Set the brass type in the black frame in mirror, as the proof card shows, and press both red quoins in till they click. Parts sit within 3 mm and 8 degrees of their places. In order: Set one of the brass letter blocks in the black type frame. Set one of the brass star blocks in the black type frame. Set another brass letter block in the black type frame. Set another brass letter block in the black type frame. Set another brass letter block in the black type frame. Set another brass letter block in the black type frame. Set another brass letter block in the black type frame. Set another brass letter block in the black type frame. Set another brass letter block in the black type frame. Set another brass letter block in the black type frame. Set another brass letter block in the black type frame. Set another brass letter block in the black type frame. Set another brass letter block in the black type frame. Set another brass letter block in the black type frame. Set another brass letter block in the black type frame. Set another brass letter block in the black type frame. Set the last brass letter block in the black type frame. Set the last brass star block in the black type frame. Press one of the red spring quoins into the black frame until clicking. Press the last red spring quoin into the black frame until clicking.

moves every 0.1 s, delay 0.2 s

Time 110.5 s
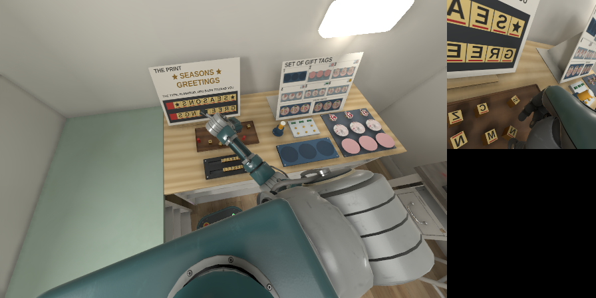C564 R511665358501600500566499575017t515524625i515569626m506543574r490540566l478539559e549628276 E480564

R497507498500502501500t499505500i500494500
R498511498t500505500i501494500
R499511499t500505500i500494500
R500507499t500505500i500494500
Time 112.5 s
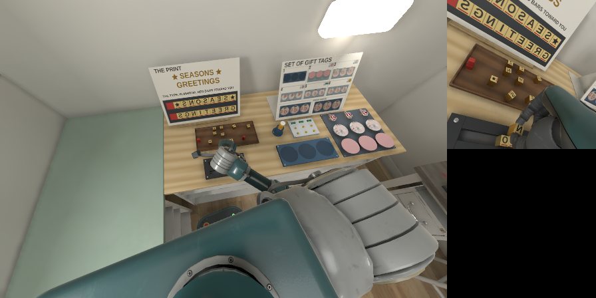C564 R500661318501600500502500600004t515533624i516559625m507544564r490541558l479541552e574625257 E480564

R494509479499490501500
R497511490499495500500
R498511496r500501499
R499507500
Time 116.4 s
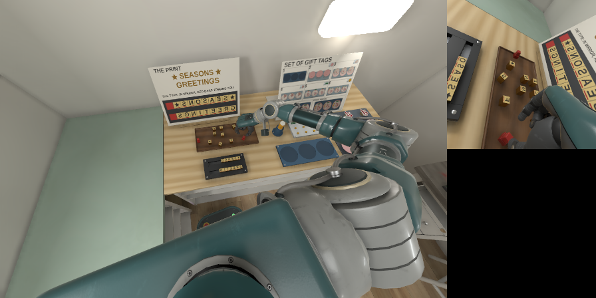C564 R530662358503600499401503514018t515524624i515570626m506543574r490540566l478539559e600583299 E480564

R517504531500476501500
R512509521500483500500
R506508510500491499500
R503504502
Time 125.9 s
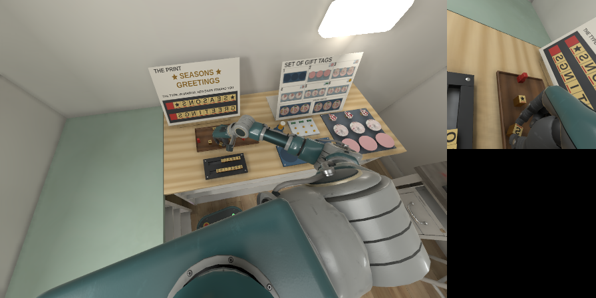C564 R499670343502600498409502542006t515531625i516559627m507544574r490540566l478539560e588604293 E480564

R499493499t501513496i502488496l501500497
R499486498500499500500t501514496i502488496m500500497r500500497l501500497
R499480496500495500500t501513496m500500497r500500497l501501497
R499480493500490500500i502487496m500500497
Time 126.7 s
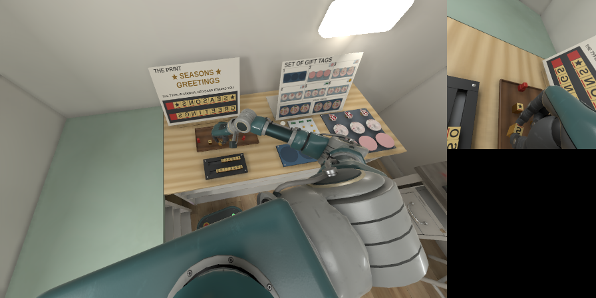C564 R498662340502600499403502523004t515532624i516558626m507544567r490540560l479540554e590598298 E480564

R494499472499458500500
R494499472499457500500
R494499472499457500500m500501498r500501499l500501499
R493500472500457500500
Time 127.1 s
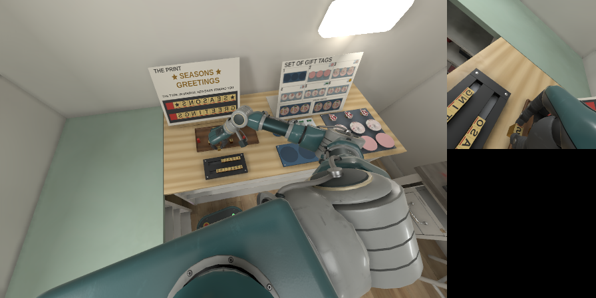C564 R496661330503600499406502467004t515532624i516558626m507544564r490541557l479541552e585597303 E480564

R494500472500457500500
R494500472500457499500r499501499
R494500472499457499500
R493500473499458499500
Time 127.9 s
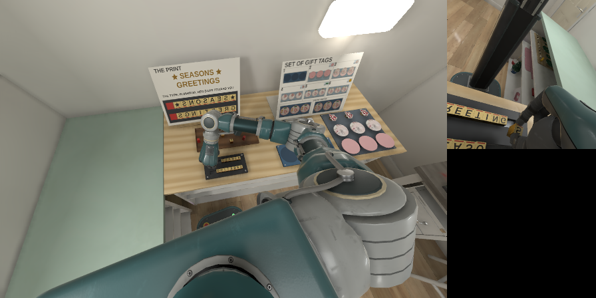C564 R492661309502600501496501400005t515532624i516558626m507545563r490542556l478541551e563601313 E480564

R499511495500493500500
R500511497
R499507498
hold
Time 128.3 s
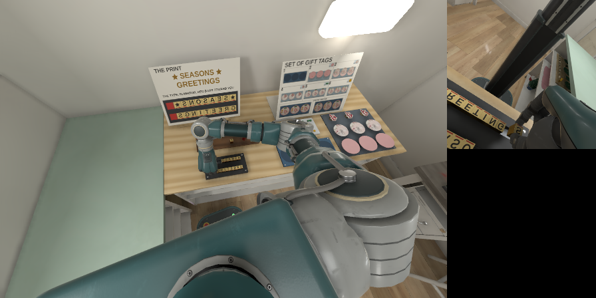C564 R492664306502600501515501401005t515532624i516558626m507545563r490542556l478541551e560602314 E480564

R499500499
hold
hold
R500500500497500500500
R501501500495500500500
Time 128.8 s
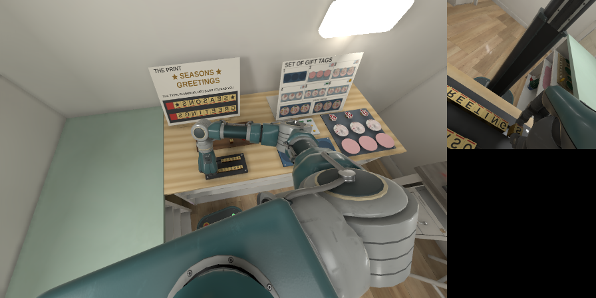C564 R491666305503600501515501401005t515532624i516558626m507545563r490542556l478541551e559603313 E480564

R501503500
R502505499
R502507499500500499500
R502508499
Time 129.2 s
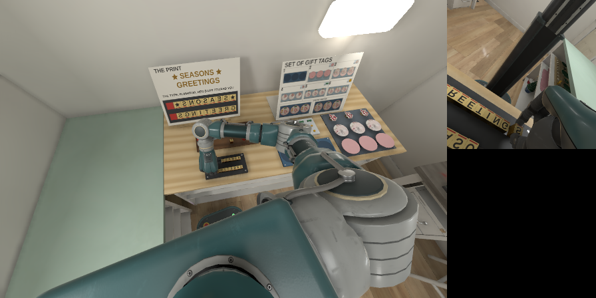C564 R492667306502600496515496401005t515532624i516558626m507545563r490542556l478541551e559603313 E480564

R501505500
R502502500
hold
hold
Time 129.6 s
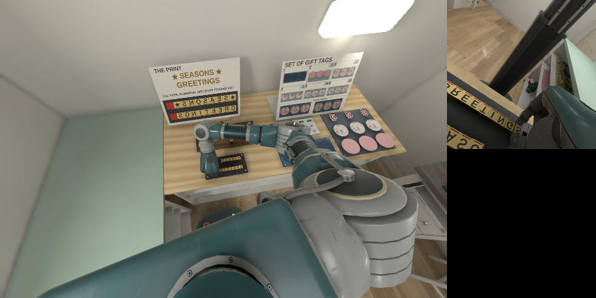C564 R493670306503600496515496401005t515532624i516558626m507545563r490542556l478541551e559604313 E480564

hold
R500500499503500501500t501506499i501493498
R500500499505500501500t500499500i500499500
R500498500i500501500
R499495501502500500500t500498500i500501500
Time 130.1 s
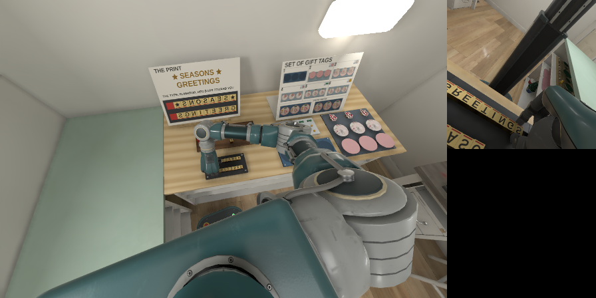C564 R493670306502600499515498401005t515532624i516559626m507545563r490542556l478541551e560604312 E480564

R499487506501504500500t500498500i500502500
R500481511500509500500t500497500i500502499
R500482523500517500500t500492500i499509498m500498503r500500503l500499501
R499488532500525500500i499509499m500499503r500499504l501498505
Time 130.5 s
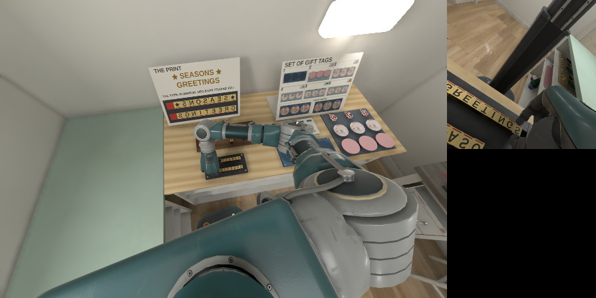C564 R493666308502600501511501401009t514530624i515562627m507545563r490542556l478541551e562602313 E480564

R498494542500533500500t501497500i500506500m500499507r501497504l500499504
R498498548500537500500i500501500m500500506r500499505l500499503
R498499551500538500500m500500504r500499505l500500502e509494502
R498499551501539500500m499500502
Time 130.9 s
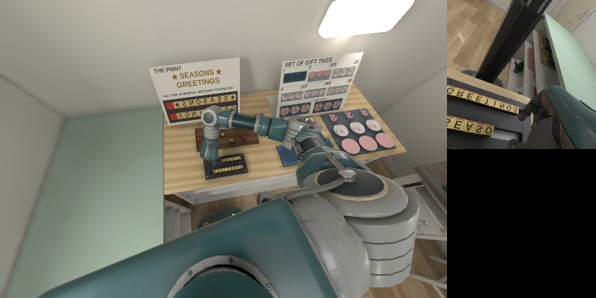C564 R493662322503600500473501404019t515523624i515570626m507544568r490540561l478540555e566600314 E480564

R498499551501539500500m499500502l501500502
R498500550501538500500r500500502
R498501545501535500500m500500502l500500502
R498503539501531500500m500500502l500500502
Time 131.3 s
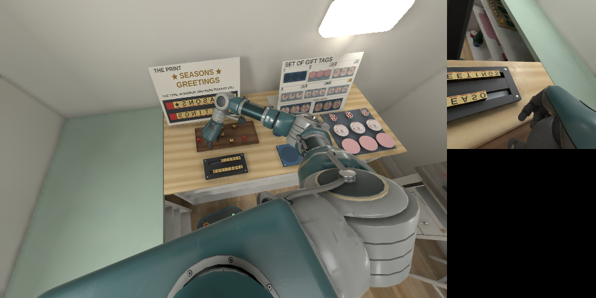C564 R492662344503600499426501432018t515524624i515570625m506543572r490540565l478539557e567598314 E480564

R498508527501522500500m500500502
R498511516501514500500
R498508506
hold
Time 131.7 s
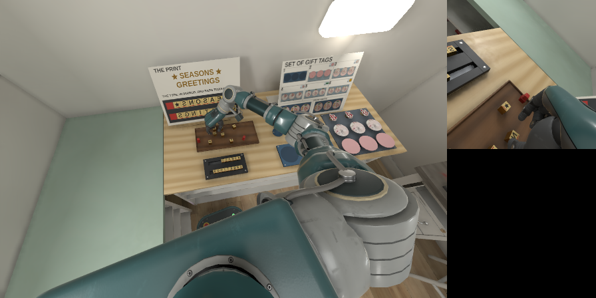C564 R492664359503600498406502465018t515524624i515570625m506543574r490540566l478539559e566599314 E480564

R500500499501500500500
hold
Rt500503500i500497500
R499503498500501500500t500505500i500495500
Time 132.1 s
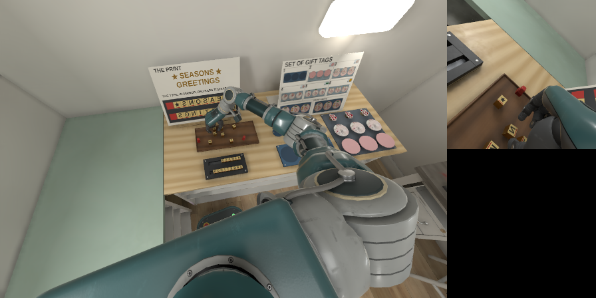C564 R491665360503600499405502468018t515524624i515570625m506543574r490540566l478539560e566599314 E480564

R499507498500502500500i500495500
R499511498t499504500i500494500
R499511498t500504500i501494500
R499507498t500504500i501494500
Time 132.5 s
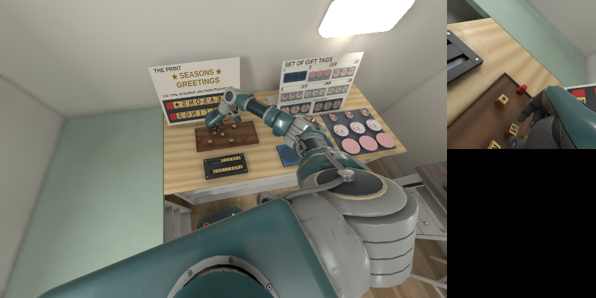C564 R491667360502600499405502470011t515529624i515566626m506543574r490540566l478539560e565600313 E480564

R498502499501499500500t500504500i501494500
Rt500502500i500498500
R499499498500498500500t500504499i500495498r500500499
R499493498t501508497i501492497m500500497r500500497l501500498
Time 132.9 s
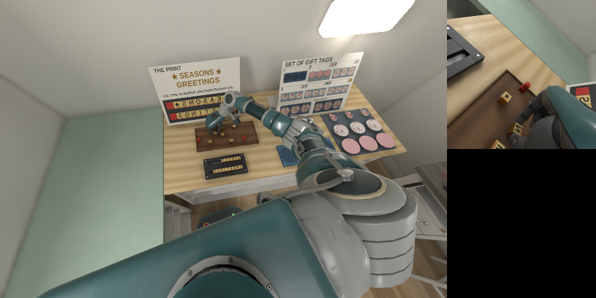C564 R491670360502600499405502469005t515532625i516560626m506543574r490540566l478539560e564601313 E480564

R499486498500499500500t501512496i502489496
R499480493500496500500m500500497r500500497l501500497
R499480485500491500500i502489496m500500497r500500497
R497484472500481500500m500500497r500500497l501500498e504493503
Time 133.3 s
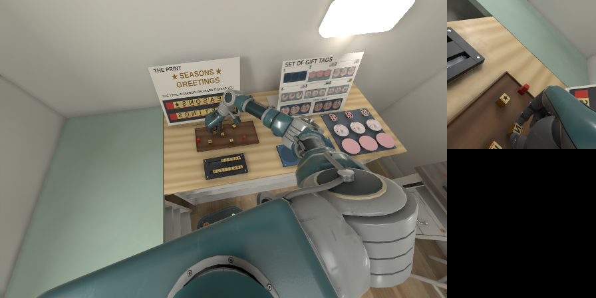C564 R491666359502600499405502467004t515533624i516559625m506543572r490540564l479539558e566599313 E480564

R495489460500472500500m500500497r500500497l500500498e500495503
R493494449500465500500e496499503
R492498442500460500500m500500497r500501497l500500498
R492499439500457500500
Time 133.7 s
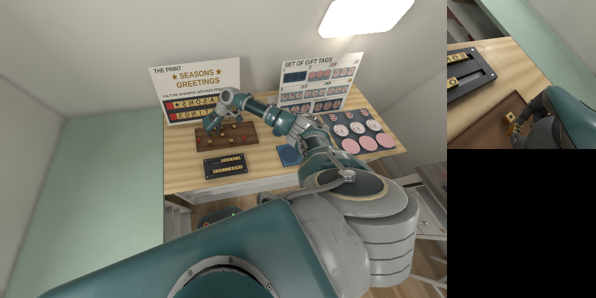C564 R490661347502600500420502441004t515533624i517559625m506544568r490540560l479540555e567598314 E480564

R492499440499458499500m500500497r500501498l500501498
R492501445499461499500
R493502452499466499500t502511497m500501498r500501498l500501498
R495505465500476500500
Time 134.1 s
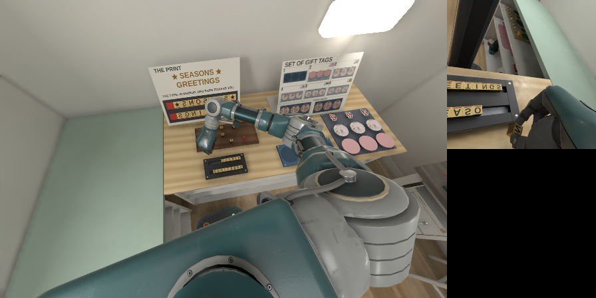C564 R487660323502600501466502406004t515533624i517559625m506544565r490541558l478540553e561600315 E480564

R497507478500485500500
R498510489499493500500m500501499r499502499l500501499
R499510496
R499507498
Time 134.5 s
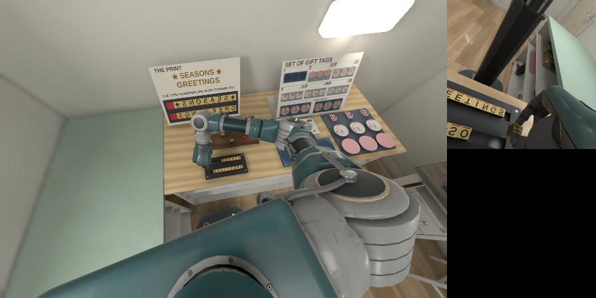C564 R485663311502600502497502400004t515533624i517559625m506545564r490541556l478541551e557602315 E480564

hold
R499500498
hold
hold
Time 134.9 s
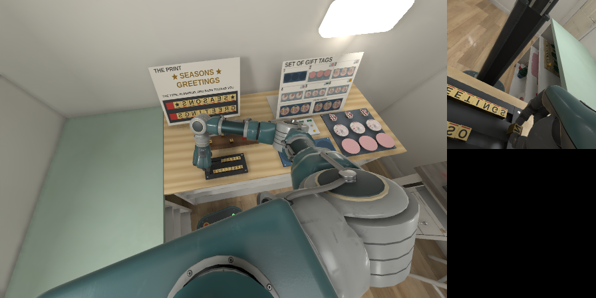C564 R485665310502600501497501400005t515533624i517559625m506546563r490543556l478542551e556603314 E480564

hold
R499501499
R499502499499500501500
R499502499
R500502499
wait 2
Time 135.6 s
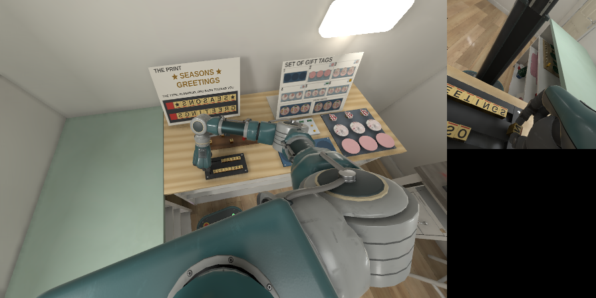C564 R485666310501600500497500400005t515533624i517559625m506546563r490543556l478542551e556603314 E480564

R499500499
hold
Rt501509498i500492498
R500500499501500500500t500503499i500497499
Rt500499500i501500500
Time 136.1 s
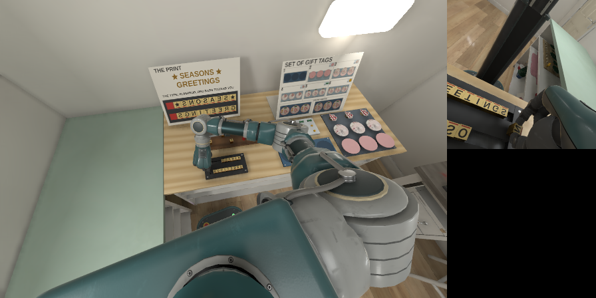C564 R485667310501600500497500400005t515533624i516559625m506546563r490543556l478542551e556603314 E480564

R500500498501500500500t500498500i501501500
R499499498t500498500i500502500
R499497499t500498500i499502500
R500494499t500495500i499506500m500500502r500499501l500499501
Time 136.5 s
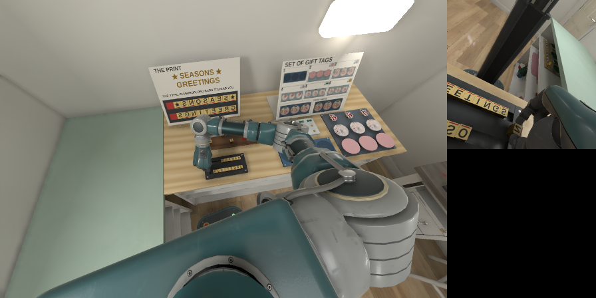C564 R485667310501600501497501400008t515530624i517561626m506545563r490543556l478542551e557603314 E480564

R500486499500504500500t500495500i499507500m500501504r500499502
R500481499500510500500t500496500i499506500m500499505r500498506l500499504
R500486499500519500500m500498508r500499504l501497505
R500495499500528499500m500497505l501499506
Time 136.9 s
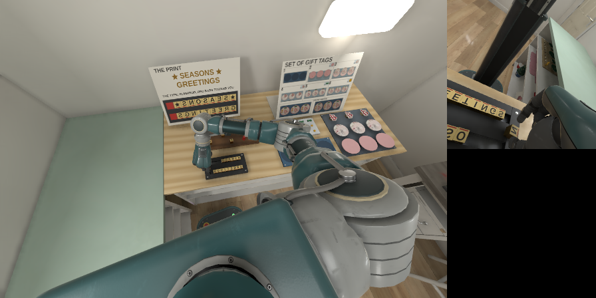C564 R485662310501600501491501400017t515525624i516568626m506546566r490541558l478541552e559602314 E480564

R500499499500536499500m500499504r500498503e529500487
R500500499500540500500m500500502r500498503l501501503
R500500499501542500500m500500502r500499503
R500500499501543500500m500501502
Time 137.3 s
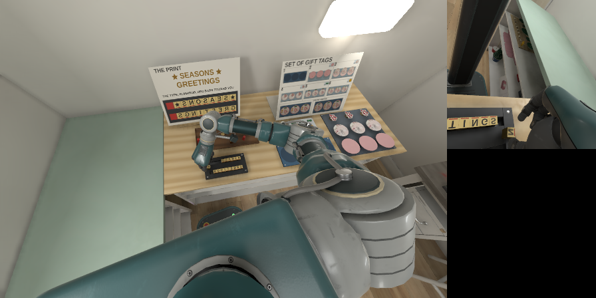C564 R485661310502600500447501415017t515525624i515569626m506543572r490539563l478540558e570603309 E480564

R499499499500543500500r500501502l500499501
R499500499500542501500
R499501499500538501500
R499501499500533500500
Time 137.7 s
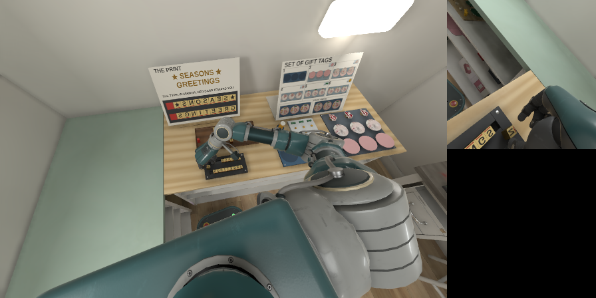C564 R485661310503600499411502454017t515525624i515569626m506544574r490540565l479539560e579603303 E480564

R499503499500524500500
R499505499500515500500
R499504499501507500500
hold
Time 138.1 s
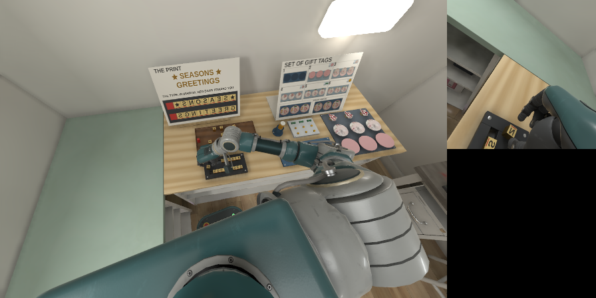C564 R485662311502600498400502494017t515525624i515569626m506544574r490540566l478539560e585605294 E480564

hold
R500500499500500500500
Rt500503500i500496500
R499504499t500505500i500494500
R499507498i500494500
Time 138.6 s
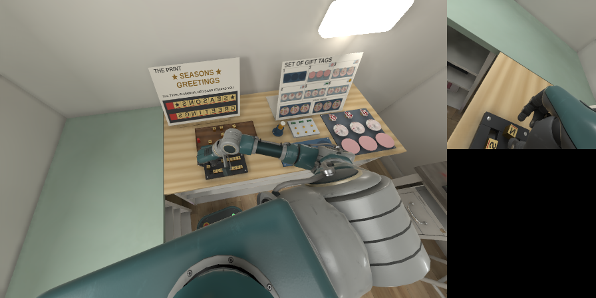C564 R485663311502600499400502498016t515525624i515568626m506544574r490540566l478539560e586606292 E480564

R499510498t500504500i500494500
R500511499t500504500i501494500
R499508499t500504500i501494500
R499503499500499500500t500504500i500499499
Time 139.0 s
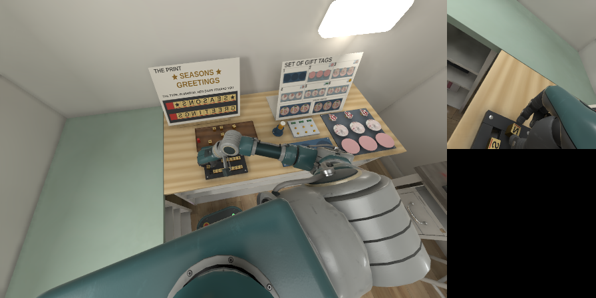C564 R485666311502600499400502498007t515531624i516561626m506544574r490540566l478539560e585607292 E480564

Rt500503499i500495498
R499499499500498500500t501507498i501491497m500500498r500500498l501501498
R500495499500495500500t501511496i502487496m500500497r500500497
R501491500500491500500m500500497l501500497
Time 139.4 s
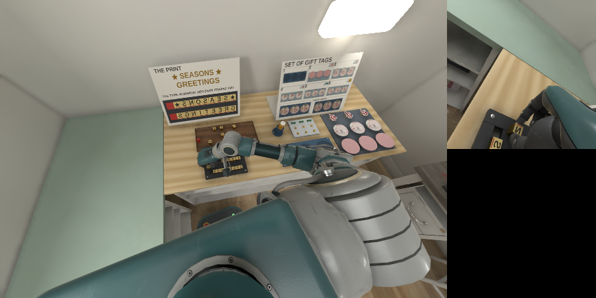C564 R484667310502600499400502497005t515531624i516559625m506544574r490540565l479539559e585607292 E480564

R504490502500483500500t501512496m500500497r500500497l501500497
R506492503500474500500m500500497r500500497
R508495505500467500500t501511497m500500497r500500497l500500498
R509498506500463500500m500500497r500501497l500500498
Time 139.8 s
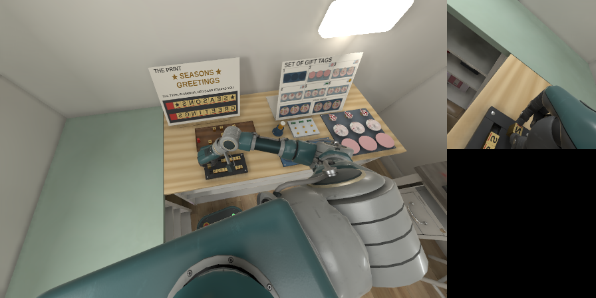C564 R486664311502600499402502479004t515532624i516558625m507544570r490540562l479539556e585605296 E480564

R509499505500461500500
R509499505500461500500m500500497r500501497l500501498
R509499505500461499500
R509499505500460499500m500500497r500501498l500501498
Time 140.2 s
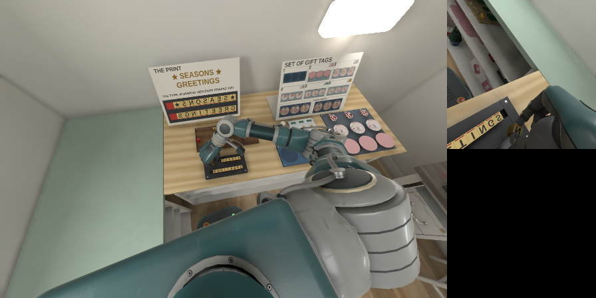C564 R490663314502600500426502433005t515532624i516558625m507544567r490541559l479540554e580601304 E480564

R509500505500460499500
R509500505500461499500m500501497r500501499l500501499
R508500505500465499500
R507499504500469499500
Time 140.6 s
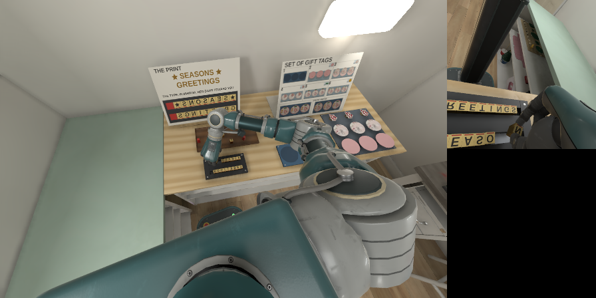C564 R495663317502600501480501402005t515532624i516558625m507545564r490542556l478541552e568599313 E480564

R505500502500478499500
R503502501500486499500
R501505500
R500508499
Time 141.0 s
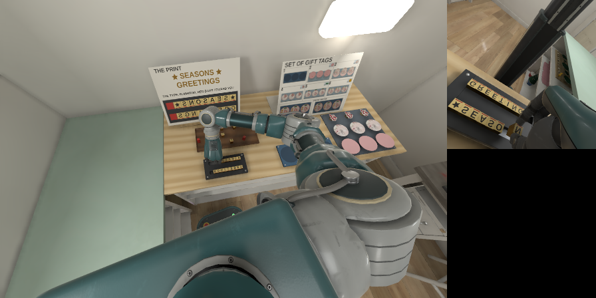C564 R497663319502600501513501401005t515532624i516558625m507546562r490542556l478541551e562598317 E480564

R500507499
hold
hold
hold
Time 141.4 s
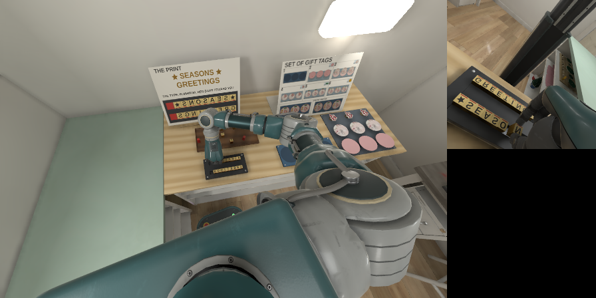C564 R497666319503600501515501401005t515532624i516558625m507546562r490542556l478541551e561598316 E480564

R500500498499498500500
R501501498498497500500
R501503499498498500500
R501505500
R501507499
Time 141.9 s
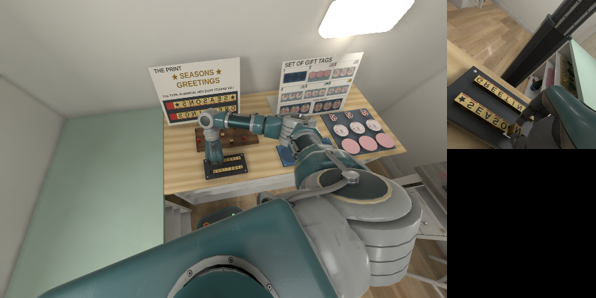C564 R498667319503600499517498401005t515532624i516558625m507546562r490542556l478541551e560599316 E480564

R501508499
R502506499
hold
R501500499
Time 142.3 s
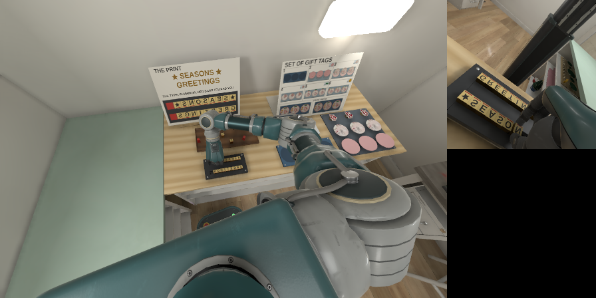C564 R498670319503600498517498401005t515532624i516558625m507546562r490542556l478541551e560599316 E480564

hold
R500499499
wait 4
R500499499
hold
hold
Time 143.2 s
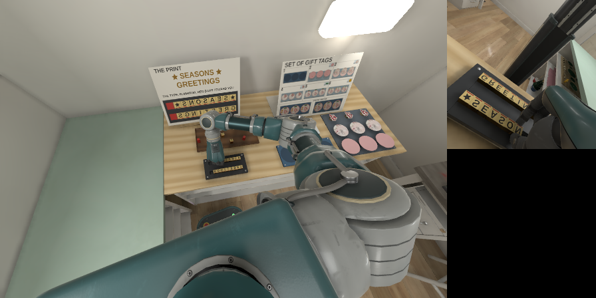C564 R499670319503600499517498401005t515532624i516558625m507546562r490542556l478541551e561599316 E480564

R500500499501500500500t501506499i501494499
R500500499503500501500t501500500i500499500
R500498499t500499500i500501500
R500494501501501500500t500498500
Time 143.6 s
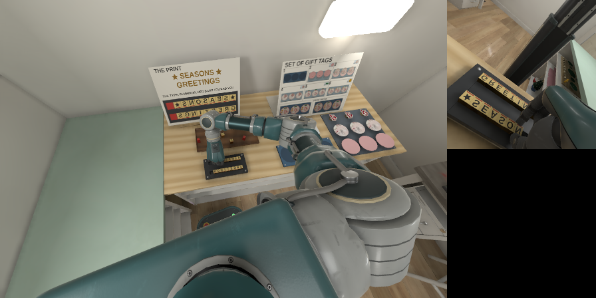C564 R499670319502600499517499401006t515532624i516559626m507546562r490542556l478541551e561599316 E480564

R502486507500505500500t500498499i500502499
R505480514500510500500t500497500i500502500
R511482528500519500500t500493500i499509499m500499504r500500503l500499501
R515488540500528500500t500495501i499508500m500500505r500499504l501497503
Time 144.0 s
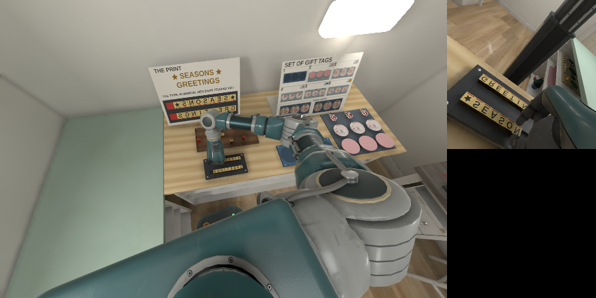C564 R500666321502600501513501401009t515530624i516561625m507545562r490542556l478541551e564597316 E480564

R520494552500536500500m500499507r500498508l501498505
R522498558500540500500m500499503
R523499562500542500500m500498505l500500502
R522500561501542500500r500500502l500500502
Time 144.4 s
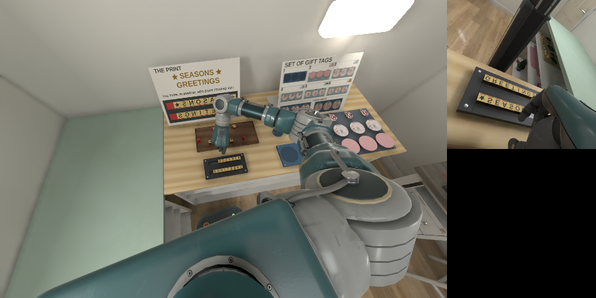C564 R506662339502600500471501404018t515524625i515569625m507544568r490540562l479539555e570594316 E480564

R521501556501539499500m499500505e503493504
R518503547501534499500m499500502r500500501l500500502e499494505
R512506534501524500500m500501502
R507509520501515500500l500500502
